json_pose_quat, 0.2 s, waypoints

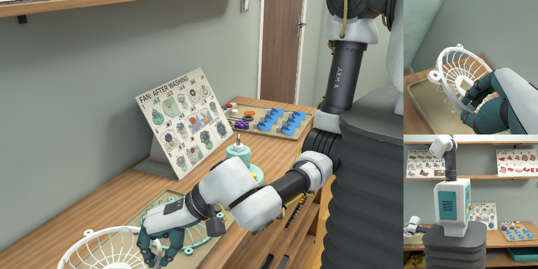R 471 -327 112, 11 -15 -98, 61 -77 19, 6, tips 15 37 124, 23 58 125, 6 57 126, -10 43 56, -22 41 51. Base. Camera 823 118 627, -67 -62 -41, -67 74 -2
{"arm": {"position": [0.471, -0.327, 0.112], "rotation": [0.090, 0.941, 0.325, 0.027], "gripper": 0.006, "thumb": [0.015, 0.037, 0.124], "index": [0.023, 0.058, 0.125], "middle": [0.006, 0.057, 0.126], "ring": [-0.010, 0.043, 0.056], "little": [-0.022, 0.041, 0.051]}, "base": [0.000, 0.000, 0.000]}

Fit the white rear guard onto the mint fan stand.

{"arm": {"position": [0.471, -0.325, 0.123], "rotation": [0.091, 0.909, 0.405, 0.037], "gripper": 0.000, "thumb": [0.016, 0.057, 0.116], "index": [0.022, 0.047, 0.122], "middle": [0.005, 0.046, 0.120], "ring": [-0.011, 0.043, 0.056], "little": [-0.021, 0.041, 0.051]}}
